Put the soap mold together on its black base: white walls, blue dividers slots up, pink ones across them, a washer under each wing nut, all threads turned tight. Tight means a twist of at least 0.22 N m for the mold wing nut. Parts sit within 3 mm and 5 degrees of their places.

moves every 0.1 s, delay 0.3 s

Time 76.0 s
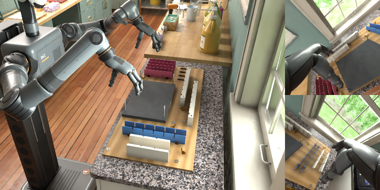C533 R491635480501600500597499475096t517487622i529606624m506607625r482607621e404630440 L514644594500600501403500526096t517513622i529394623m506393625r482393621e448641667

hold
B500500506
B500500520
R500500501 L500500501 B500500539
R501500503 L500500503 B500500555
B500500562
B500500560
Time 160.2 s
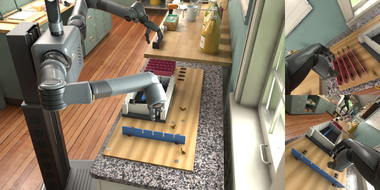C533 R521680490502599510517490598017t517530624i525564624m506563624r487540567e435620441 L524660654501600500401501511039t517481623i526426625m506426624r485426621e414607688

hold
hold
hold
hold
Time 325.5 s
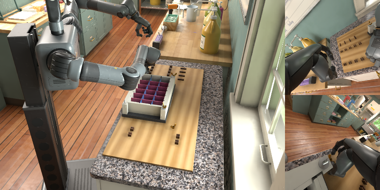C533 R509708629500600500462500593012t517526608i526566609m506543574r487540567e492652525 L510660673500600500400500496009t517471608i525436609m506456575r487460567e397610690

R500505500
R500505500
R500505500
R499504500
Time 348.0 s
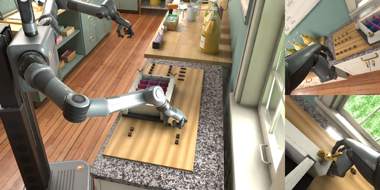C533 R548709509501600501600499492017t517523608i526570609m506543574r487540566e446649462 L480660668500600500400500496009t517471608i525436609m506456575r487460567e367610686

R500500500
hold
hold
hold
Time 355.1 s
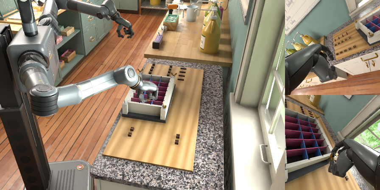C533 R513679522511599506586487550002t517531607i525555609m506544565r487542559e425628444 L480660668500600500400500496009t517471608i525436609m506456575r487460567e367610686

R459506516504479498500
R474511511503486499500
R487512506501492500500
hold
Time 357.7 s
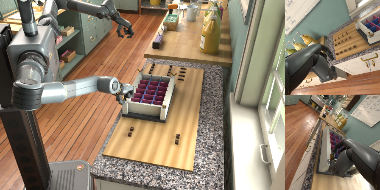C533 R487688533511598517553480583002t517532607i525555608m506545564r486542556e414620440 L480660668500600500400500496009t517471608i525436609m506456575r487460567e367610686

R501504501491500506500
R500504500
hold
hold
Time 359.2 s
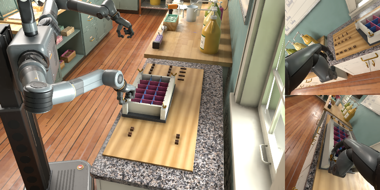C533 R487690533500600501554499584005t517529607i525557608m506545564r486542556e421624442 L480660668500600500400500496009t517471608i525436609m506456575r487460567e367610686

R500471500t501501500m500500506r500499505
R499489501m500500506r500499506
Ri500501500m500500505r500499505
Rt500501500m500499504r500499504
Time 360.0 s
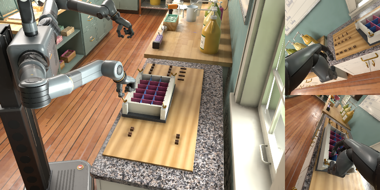C533 R487679533500600501554499584009t517528607i525564608m506544573r487540566e419619442 L480660668500600500400500496009t517471608i525436609m506456575r487460567e367610686

B521500500
B520500500
hold
hold
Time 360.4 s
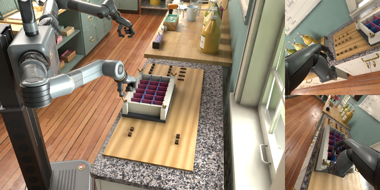C533 R490679534501600501554498584009t517528607i525564608m506544575r487540567e422620443 L482659669500600500400500496009t517471608i525436609m506456575r487460567e369610686

hold
hold
hold
hold
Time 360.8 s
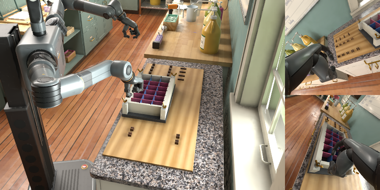C533 R495680534500600501554499584009t517528607i525564608m506544575r487540567e427620443 L488660670499600500400499496009t517471608i525436609m506456575r487460567e374610687

hold
hold
hold
Li500499501
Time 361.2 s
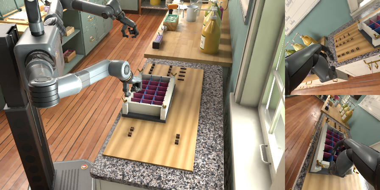C533 R495679534500600501554499584009t517528607i525564608m506544575r487540567e427619443 L488660669500600500400500496009t517471608i525436609m506456575r487460567e374610687

Lt500504505i500494507
Lt499517513i501480515
Lt500532515i503467514
Lt500536508i502470507
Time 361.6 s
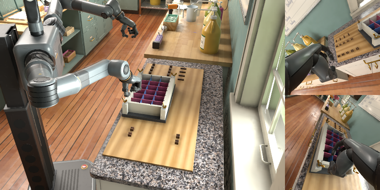C533 R494679534501600501554499584009t517528607i525564608m506544575r487540567e427620443 L487659669500600500400500496009t517472608i526436610m506456575r487460567e374610687

Lt501524501i502479499
hold
Lt500504499
Li500499500
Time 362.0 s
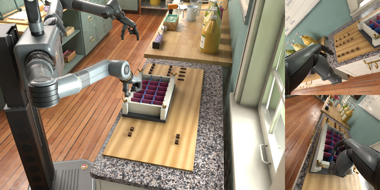C533 R494679534500600501554499584009t517528607i525564608m506544575r487540567e427620443 L487660669500600500400500496061t517506623i528400625m506456575r487460567e374610687

hold
R499499500
R498492500
R498485500
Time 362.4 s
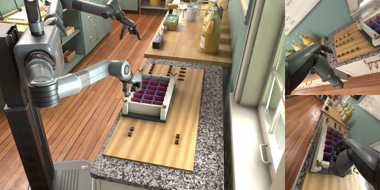C533 R495679534500600501554499584009t517528607i525564608m506544575r487540567e427620443 L487660669500600500400500496071t517513622i529394623m506456575r487460567e374610687

R498487500
hold
hold
hold
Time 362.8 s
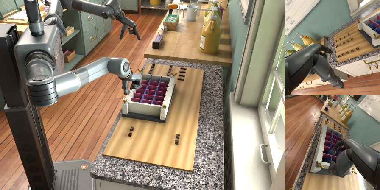C533 R494675534501600501554499584009t517528607i525564608m506544575r487540567e426618443 L487660669500600500400500496071t517513622i529394624m506456575r487460567e374610687

hold
hold
hold
Rt500499501i500502503
Rt500493509i501511512
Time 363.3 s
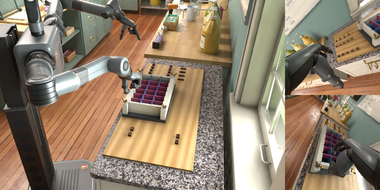C533 R494675534500600501554499584009t517528607i525564608m506544575r487540567e425618443 L487660669500600500400500496071t517513622i529394624m506456575r487460567e374610687

Rt499479515i502527516
Rt500469514i503535511
Rt500469506i502529503
Rt501479500
Rt500489498
hold
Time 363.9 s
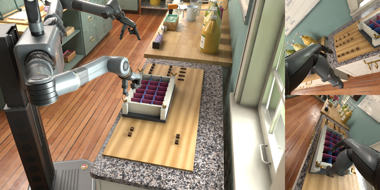C533 R494675534500600501554499584041t516509622i528591625m506544575r487540567e425618443 L487660669500600500400500496071t517513622i529394624m506456575r487460567e374610687

hold
hold
R514501494500492500500t500503501i500496501 L501504487500498500500t500489502i500504501
R530503487499483500500t500509502i499491501 L502508473500497499500t500484502i499509501
R542505483500477500500t500511501i499490500 L506512462500496499500t500483501i499511501
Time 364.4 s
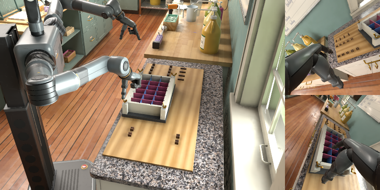C533 R494675534500600501554499584069t517488622i529604624m506544575r487540567e425618443 L487660669500600500400500496071t517513622i529394624m506456575r487460567e374610687

R547506481500474500500t500511501i499493499 L509514457500495500500t500487500i499513500
R549505481500472500500t500511500 L510515455500494500500t500495500i499512500
R549505481499472499500t500510500i500494499 L509515456500494500500t500493500i500505500
R548504481499473499500t500504500i500498500 L508515457500494500500t500499500i500504500
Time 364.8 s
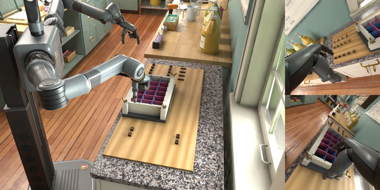C533 R507676529500600501531499595054t517497624i528592627m506544575r487540567e433623446 L489663658501600500400501491049t517496624i528405625m506456575r487460567e378608687

R546505482499474499500i500501500 L507515457500494500500e540489491
R538504485499478499500t500502500i500497500 L508515456499495499500e542489487
R527503488499484499500t500513499i499487499m500500499r500500499 L509515456499495499500i500501500
R514501492499492499500t500499500i500500499m500500501r500499500 L508516456500494500500
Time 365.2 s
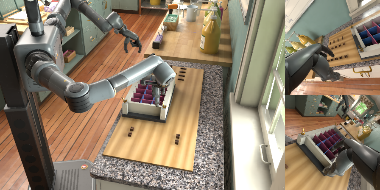C533 R528678521500600501490499600042t517506624i527587625m506544575r487540567e451634458 L493670639500600501402500482039t517490623i527414625m506456575r487460567e392604686

Rt500501500i500498500m500500501r500499500 L507514456500494500500
Rt500496500i500504500m500500501r500500501 L505511463500495499500
L504508475500497499500
L502504487e512498491
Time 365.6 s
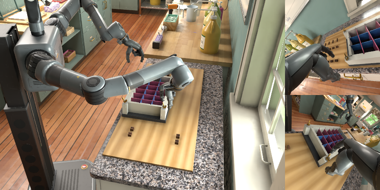C533 R537679518500600501470499596035t517511624i527582625m506544575r487540567e463636473 L497677620500600501404501474039t517492623i527416625m506456575r487460567e412601680

Rt500499500 L501501497499499500500
R500499501
hold
Rr500500499
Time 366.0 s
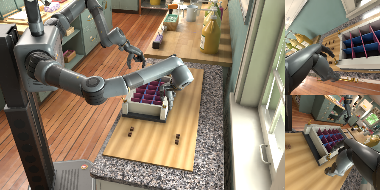C533 R537679517501600500471500596038t517509624i527584625m506544575r487540567e463636473 L499680611501600501405502470039t517492623i527416625m506456575r487460567e424600673

hold
hold
R498502492 L495501507
R496503486500500501500 L491503513501501500500
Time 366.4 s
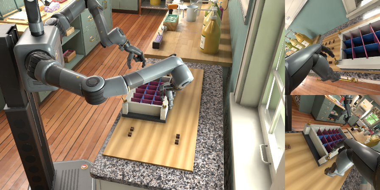C533 R537679517501600500471500596039t517508624i527584625m506544575r487540567e463636473 L499679611501600501405501469039t517492623i527416625m506456575r487460567e424600673

R496505487 L492505512
R497508494 L496507506
R499512497 L499511502
R501512500e500501500 L501512500
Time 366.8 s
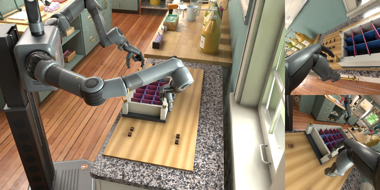C533 R537680514500600500471500596039t517508624i527584625m506544575r487540566e462636472 L496680614501600501405501470039t517492623i527416625m506456575r487460567e421601675

R501508504 L503508497
R501502508 L505503494
R504500509 L504500490
R508500507 L502500488
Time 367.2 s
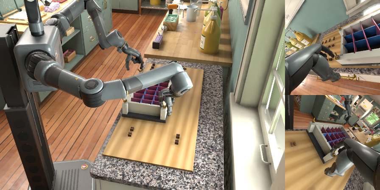C533 R536685513500600500471500596039t517508624i527584625m506544575r487540566e461638471 L496685615501600502405501470039t517492623i527416625m506456575r487460567e421603676

R511500504 L500500487e509496492
R513500502 L498500486
R514500498 L495500487i500503500
R513501495 L492500490i500504500
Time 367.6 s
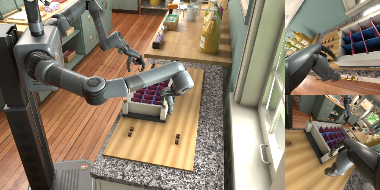C533 R538685516500600500471500596038t517508624i527583625m506544575r487540566e463638474 L497685612501600502405502469040t517492623i527414625m506456575r487460567e425603673

R510500493 L490500494i499505500
R506500492i499496501 L490500498i499506500
R502499490i499495501 L490500502
R499500489i499494500 L491500506i499506500
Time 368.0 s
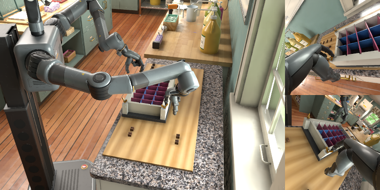C533 R544685515500600501471499596041t517508624i527587625m506544575r487540566e467637482 L495685607501600502405502470041t517492623i527413625m506456575r487460567e427602671

R496500489i499493500 L492500509
R492500491 L495499511
R489500494 L498499512
R487500496 L500499513
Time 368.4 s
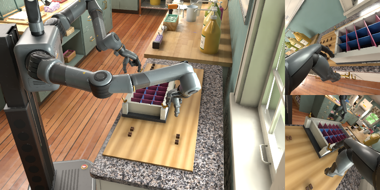C533 R545685512500600500471500596040t517508624i527586625m506544575r487540566e468636484 L492685609501600501405502470039t517492623i527416625m506456575r487460567e425602673

R486500500 L503500513
R486500503 L506501512i500498500
R488501506i500502499 L509501509i500496500
R490501508i500504499 L510501506i500495500
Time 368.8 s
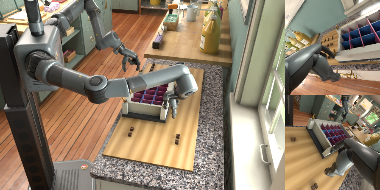C533 R541685509500600500472500596037t517508624i527580625m506544575r487540566e465637477 L491685613501600502404502471037t517492623i526421625m506456575r487460567e421603676

R494501510i500505500 L511500501i501493500
R498501511i501506500 L511500496i501493500e509496493
R503501510i501506500 L510500492i501492500
R507500509i501506500 L508500490i501492500
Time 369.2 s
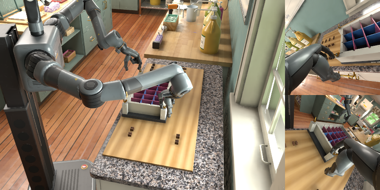C533 R536685511500600500471500596036t517509624i526579624m506544575r487540566e461638471 L494685616501600502404502470037t517492623i526421625m506456575r487460567e420603677

R510500507i500506500 L505501487i501492500
R512500505 L502501486
R514500502 L499500485
R514500499 L496499487i500501500
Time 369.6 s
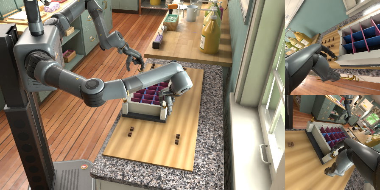C533 R537685515500600500471500596038t517509624i527583625m506544575r487540566e462639473 L497685613501600502405502470039t517492623i527416625m506456575r487460567e423603674

R512500496i500499500 L493500489i500504500
R510500493i500497501 L492500493i499506501
R507500491i499495501 L490500497i499507501
R504500490i499494501 L490500501i499508501
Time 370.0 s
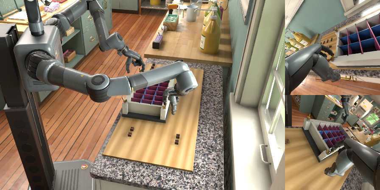C533 R542685516500600500471499596041t517508624i527589625m506544575r487540566e466638480 L496685608501600502405501470043t517492623i528409625m506456575r487460567e427603672

R500500490i499493500 L491500505i499508500
R496500490i499492500 L492500508i499508500
R492500491 L495500511
R489499493i499493500e491499481 L497500512e489498506
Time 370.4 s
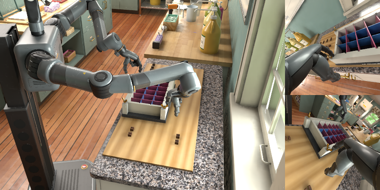C533 R545685513500600501471499596041t517508624i527589625m506544575r487540566e468637485 L493685608501600502405502470041t517492623i527413625m506456575r487460567e426603672

R487500495 L500499513
R486500498 L503499514
R486500503 L506500512i500499499
R488501506i500502500 L508500509i500497499
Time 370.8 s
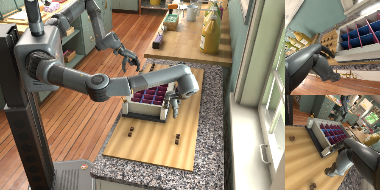C533 R542685510500600500471500596038t517508624i527581625m506544575r487540566e466637479 L491686612501600501404501471038t517492623i527420625m506456575r487460567e422603675

R491501508i500504500 L510500505i500495500
R494501509i500505500 L511500502i501493500
Ri501506500 Li501492500
R499500503i501506500 L504500500i501492500
